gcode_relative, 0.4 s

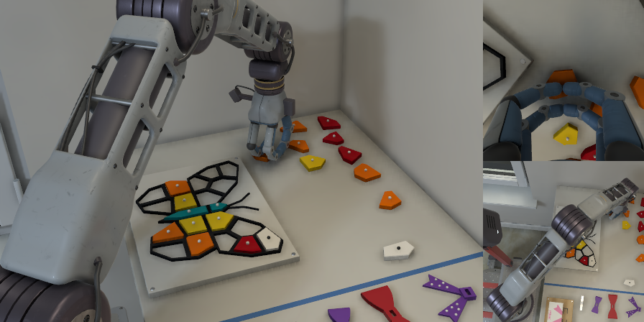R 769 518 807, 0 0 -100, 71 70 0, 1, tips 18 -9 130, 18 7 130, -18 6 131, -18 -7 130. Base. Camera 411 -519 1468, 23 82 -52, 95 -30 -5

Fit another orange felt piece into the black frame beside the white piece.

G91 G1 X-4.1 Y-9.5 Z22.6 A0.0 B0.1 C3.0 S0.2
